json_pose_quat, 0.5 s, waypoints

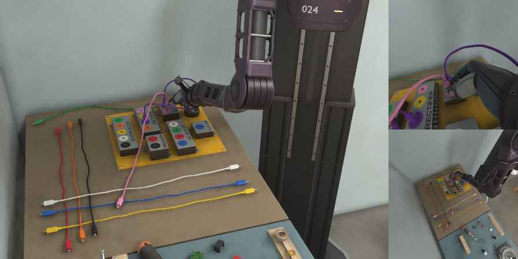R -61 -429 53, 0 -76 -65, -100 2 -2, 0, tips 14 31 104, 15 47 105, 5 38 52, -9 36 47, -18 35 43. Base. Camera 1222 -39 829, -81 -20 -55, -23 97 -1
{"arm": {"position": [-0.061, -0.429, 0.053], "rotation": [0.289, 0.634, -0.651, 0.301], "gripper": 0.000, "thumb": [0.014, 0.031, 0.104], "index": [0.015, 0.047, 0.105], "middle": [0.005, 0.038, 0.052], "ring": [-0.009, 0.036, 0.047], "little": [-0.018, 0.035, 0.043]}, "base": [0.000, 0.000, 0.000]}

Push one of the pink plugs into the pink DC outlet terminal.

{"arm": {"position": [-0.058, -0.430, 0.054], "rotation": [0.288, 0.634, -0.652, 0.301], "thumb": [0.014, 0.044, 0.099], "index": [0.016, 0.034, 0.099], "middle": [0.005, 0.038, 0.053], "ring": [-0.009, 0.036, 0.046], "little": [-0.018, 0.035, 0.044]}}
